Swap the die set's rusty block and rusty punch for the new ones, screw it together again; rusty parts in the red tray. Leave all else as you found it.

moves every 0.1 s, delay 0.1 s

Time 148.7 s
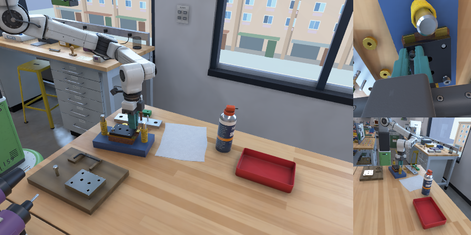C532 R460650471500600500483500401012e419587542

R500499500500438500500
R500499500500438500500e493517495
R500499500500438500500
R500499500500438500500e492518493
R500499500500437501500
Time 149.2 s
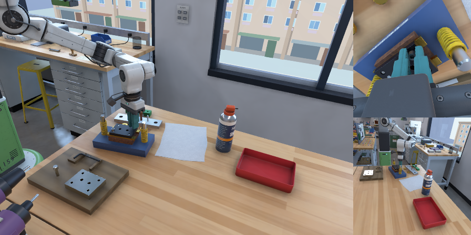C532 R460650470500600500581500442012e415596540

R500499500500442501510e492517492
R500500500500463500507
R500500500500485500500
hold
hold
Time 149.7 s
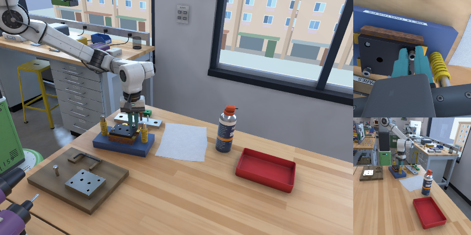C532 R460650470500600500599500516012e412603537

hold
R499499500500505500500
R500499500500524500500
R500500500500545500500e507484508
R500500500500557500500
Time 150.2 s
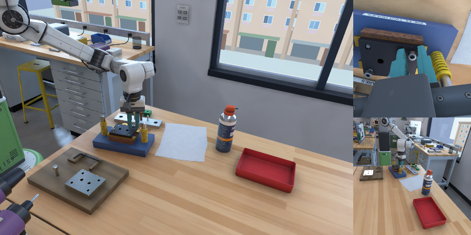C532 R460650471500600500600500503019e413602537

R499499500499559500500e509480509
R499499499499559500500
R500500500500559500500
R500500500500560500500e507482504
R500499500500560500500
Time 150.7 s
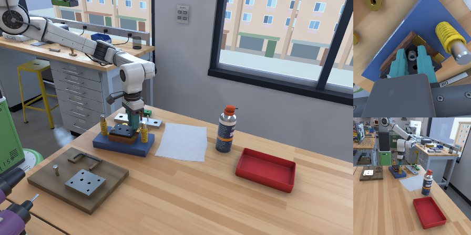C532 R460650470500600500553500415019e417593541

R500499500499559500500e507482504
R499500499499559500500
R500500500500559499500
R500499500500559499500e506485501
R500499500500559500500
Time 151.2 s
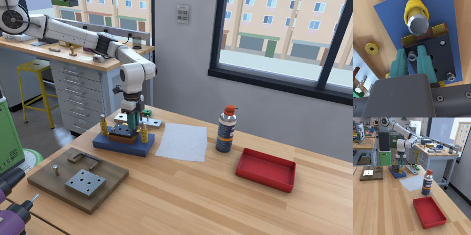C532 R460650470500600500451500413019e420584542

R500499501500560500500e505485501
R499500500500560500500
R500500500500559500500e505487500
R500500500500559500500
R500499500500559500500
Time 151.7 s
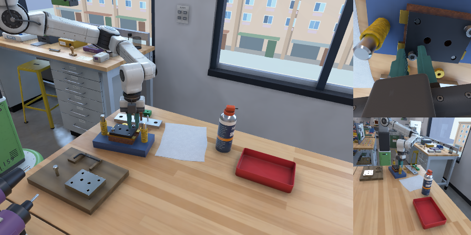C532 R460650470500600500400500502019e423577543

R499499500499559500500e503489500
R500500500499559500500
R500500500500560499500
R500500500500560499488e503490500
R500499500500559500500
